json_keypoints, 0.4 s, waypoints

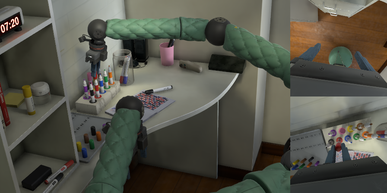R 1043 -262 921, 20 1 -98, 7 -100 0, 18. L 613 188 865, 0 0 -100, 0 -100 0, 110. Base. Camera 9 1191 1768, 42 -77 -49, -89 -45 -7
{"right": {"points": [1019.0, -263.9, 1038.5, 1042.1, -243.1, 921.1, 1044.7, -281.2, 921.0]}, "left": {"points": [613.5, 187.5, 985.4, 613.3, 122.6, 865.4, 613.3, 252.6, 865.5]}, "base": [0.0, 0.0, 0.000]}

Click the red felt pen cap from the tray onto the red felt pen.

{"right": {"points": [1018.6, -263.7, 1007.9, 1042.4, -251.9, 890.4, 1043.8, -272.0, 890.4]}, "left": {"points": [613.6, 187.3, 985.4, 613.4, 122.6, 865.2, 613.3, 252.6, 865.5]}}
